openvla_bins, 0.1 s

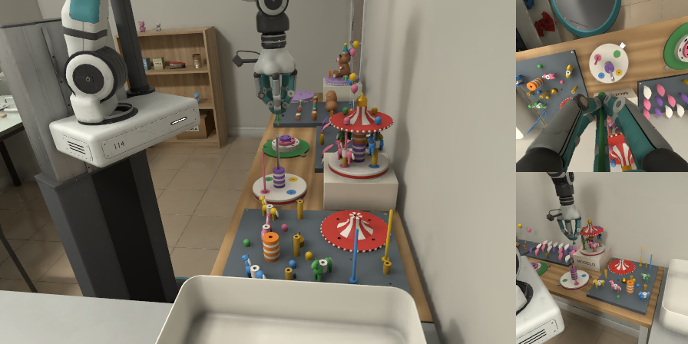R 49 -165 927, 7 89 45, 96 -19 22, 0, tips 0 -8 146, 7 -2 147, 5 7 147, -6 7 147, -8 -2 148. Base. Camera 533, -7 -88 -46

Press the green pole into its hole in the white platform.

122 135 147 128 128 128 13 128 128 128 128 128 128 128 128 128 128 128 128 128 128 128 128 128 128
